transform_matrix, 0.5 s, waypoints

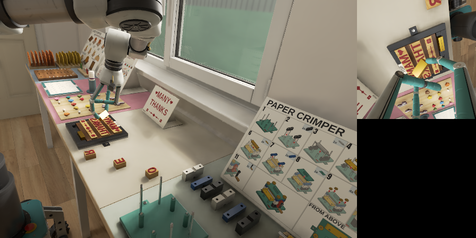R 420 -58 90, -9 22 -97, -62 75 23, 67, tips 0 53 154, 29 17 199, -29 16 199. Base. Camera 140 -860 495, 56 70 -44, 80 -59 9
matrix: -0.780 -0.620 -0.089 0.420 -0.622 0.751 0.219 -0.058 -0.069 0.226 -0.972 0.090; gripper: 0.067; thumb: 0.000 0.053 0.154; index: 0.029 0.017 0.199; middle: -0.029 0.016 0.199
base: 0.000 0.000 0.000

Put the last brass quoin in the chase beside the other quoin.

matrix: -0.102 -0.822 -0.561 0.345 -0.989 0.021 0.148 0.007 -0.110 0.570 -0.815 0.081; gripper: 0.053; index: 0.022 0.015 0.198; middle: -0.022 0.015 0.198
